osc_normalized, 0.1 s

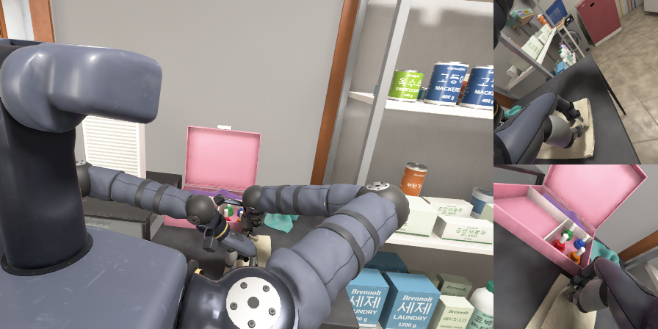R 587 -205 33, 5 0 -100, 100 0 5, 0, tips 16 36 125, 24 52 126, 4 51 124, -11 43 56, -22 41 51. L 394 -202 33, 1 -3 -100, -26 97 -3, 1, tips 15 -40 123, 23 -55 125, 6 -56 125, -10 -43 56, -22 -42 51. Base. Camera -184 -211 545, 94 3 -33, 7 -99 9

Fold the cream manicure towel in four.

[0.004, 0.000, 0.000, 0.000, 0.000, 0.000, 1.00, 0.000, 0.000, 0.000, 0.000, 0.000, 0.000, 0.000, 0.000, 0.000, 0.000, 0.000, 0.000, 0.000, 0.000, 0.000, 0.000, 0.000, 0.000, 0.000, 0.000, 0.000, 1.00, 0.000, 0.000, 0.000, 0.000, 0.000, 0.000, 0.000, 0.000, 0.000, 0.000, 0.000, 0.000, 0.000, 0.000, 0.000, 0.000, 0.000, 0.000]
